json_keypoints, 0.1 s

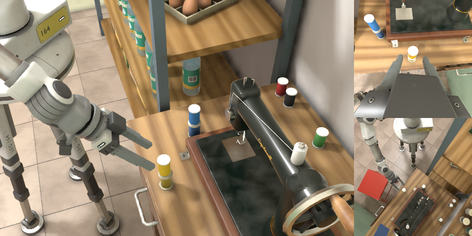R 550 -137 125, 51 40 -77, 62 -78 0, 48. Camera 883 -551 801, -36 58 -73, 87 50 -3
{"arm": {"points": [489.1, -184.2, 216.5, 528.6, -109.8, 124.5, 571.0, -163.5, 124.7]}}

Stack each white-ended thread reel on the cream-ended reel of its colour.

{"arm": {"points": [474.2, -196.2, 249.5, 513.6, -121.6, 157.5, 556.1, -175.3, 157.6]}}
